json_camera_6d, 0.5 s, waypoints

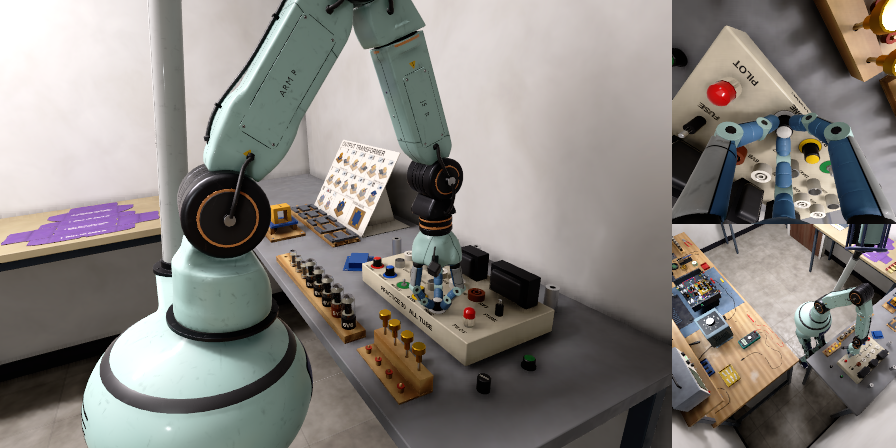R 200 150 794, 11 93 35, -70 -17 69, 16, tips 0 -15 147, 13 8 146, -15 8 145. Base. Camera 493, -5 -94 -33
{"arm": {"position": [0.200, 0.150, 0.794], "rotation": [-0.704, 0.320, -0.634, -0.701, -0.174, 0.691], "gripper": 0.016, "thumb": [0.000, -0.015, 0.147], "index": [0.013, 0.008, 0.146], "middle": [-0.015, 0.008, 0.145]}, "base": [0.000, 0.000, 0.000]}

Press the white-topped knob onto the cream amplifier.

{"arm": {"position": [0.200, 0.150, 0.794], "rotation": [-0.704, 0.319, -0.635, -0.702, -0.173, 0.691], "gripper": 0.035, "thumb": [0.000, -0.025, 0.146], "index": [0.022, 0.013, 0.146], "middle": [-0.022, 0.012, 0.147]}, "base": [0.000, 0.000, 0.000]}
